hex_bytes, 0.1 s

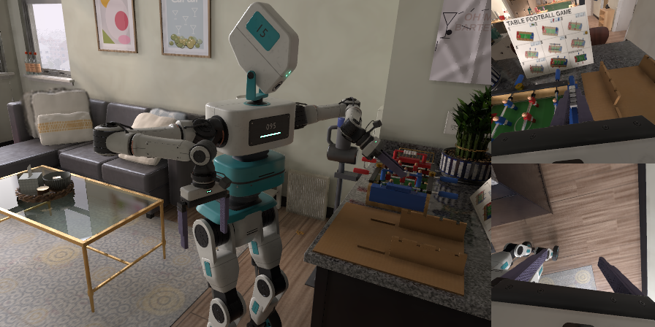R -108 577 972, 0 100 0, -76 0 -65, 128. L 604 499 1325, 73 57 -38, -47 0 -88, 15. Base. Camera 655, 1 34 94, 100 -2 0

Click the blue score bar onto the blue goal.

800800800800800800000800800800800800800FF3800800800
